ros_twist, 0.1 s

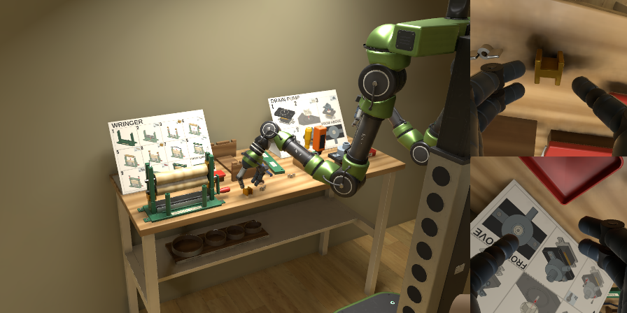R 601 -199 182, 38 2 -93, -73 61 -29, 55, tips 0 -37 145, 12 35 146, -12 36 146. L 465 470 52, 17 2 -98, -12 99 0, 43, tips 0 31 146, 12 -29 147, -12 -30 146. Base. Camera -867 1239 840, 81 -43 -40, -46 -89 1

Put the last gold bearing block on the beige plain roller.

right_twist: {linear: {x: 0.000, y: 0.000, z: 0.000}, angular: {x: 0.00, y: 0.00, z: 0.00}}
right_gripper: {position: 0.056}
right_thumb: {thumb_x: 0.000, thumb_y: 0.000, thumb_z: 0.000}
right_index: {index_x: 0.000, index_y: 0.000, index_z: 0.000}
right_middle: {middle_x: 0.000, middle_y: 0.000, middle_z: 0.000}
left_twist: {linear: {x: 0.003, y: 0.001, z: -0.048}, angular: {x: -0.03, y: 0.05, z: -0.02}}
left_gripper: {position: 0.044}
left_thumb: {thumb_x: 0.000, thumb_y: 0.000, thumb_z: 0.000}
left_index: {index_x: 0.000, index_y: 0.000, index_z: 0.000}
left_middle: {middle_x: 0.000, middle_y: 0.000, middle_z: 0.000}
cmd_vel: {linear: {x: 0.000, y: 0.000}, angular: {z: 0.00}}
